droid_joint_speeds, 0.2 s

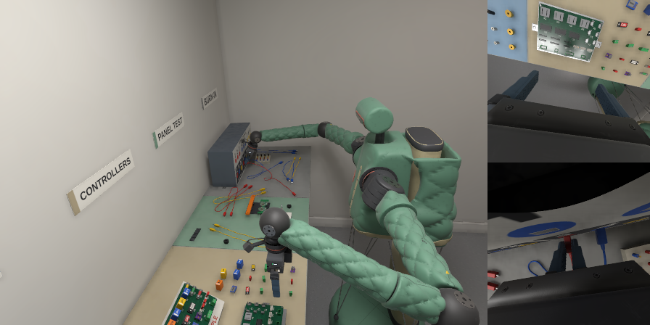R joints 74 72 -73 95 75 -69 24, 838 -591 75, 42 -1 -91, 0 -100 1, 12. L joints 116 102 -92 116 -85 113 -165, 458 699 255, 0 0 -100, 0 -100 0, 110. Torso joints 571. Base. Camera 342 1438 987, 23 -89 -40, -97 -20 -10

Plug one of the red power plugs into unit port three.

[0.00, 0.01, 0.00, 0.01, 0.00, 0.00, 0.00, 1.00, 0.00, 0.01, 0.00, 0.00, 0.00, 0.00, 0.00, 0.00, 0.000, 0.000, 0.000, 0.00]
